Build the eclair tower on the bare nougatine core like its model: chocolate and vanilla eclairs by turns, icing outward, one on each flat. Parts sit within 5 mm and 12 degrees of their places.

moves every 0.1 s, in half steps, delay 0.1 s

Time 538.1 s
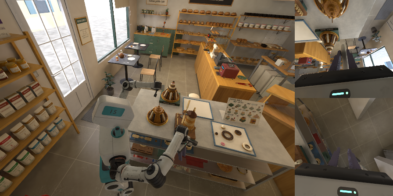C539 R572725353518597482429500430032e516671305 L530687516508564576401500510023e457666489

L506558480492500501500
L509586473488500501500
L509604467486500503500
L510620463484500502500
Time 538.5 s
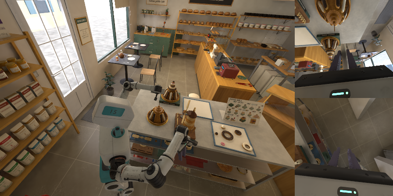C539 R572725353518597482429500430032e516671305 L532705510507570571401500510023e459670493

L510628461482500502500e518532522
L510630459484500502500
L510630459484502500500
L514628457484502500500
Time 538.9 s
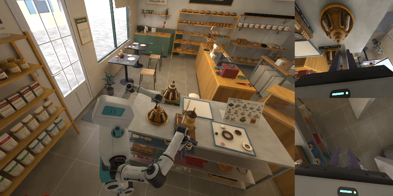C539 R572725353518597482429500430032e516671305 L534733501506578563401500510023e465678497

L516626453486502501500
L517626449488502501500e543536496
L519624452488502501500e543536492
L515612465488500501500
